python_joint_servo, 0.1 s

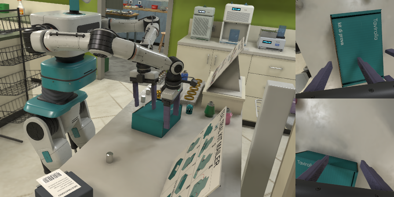R joints 99 12 -118 62 -63 63 50, 581 -58 883, 3 16 -99, -13 -98 -17, 100. L joints 98 15 -106 100 88 -73 -14, 435 10 894, 12 -2 -99, 98 -17 12, 80. Torso joints 367. Base. Camera 764 -1118 1415, -25 89 -38, 95 30 8
right.servo_j([1.721, 0.208, -2.063, 1.081, -1.101, 1.108, 0.866])
right.gripper.move(0.100)
left.servo_j([1.709, 0.258, -1.854, 1.748, 1.541, -1.273, -0.247])
left.gripper.move(0.080)
torso.move(0.367)
base.move(0.000, 0.000, 0.000)

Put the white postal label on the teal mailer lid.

right.servo_j([1.800, 0.300, -2.056, 1.191, -1.112, 1.158, 0.804])
right.gripper.move(0.087)
left.servo_j([1.740, 0.314, -1.819, 1.751, 1.583, -1.301, -0.308])
left.gripper.move(0.065)
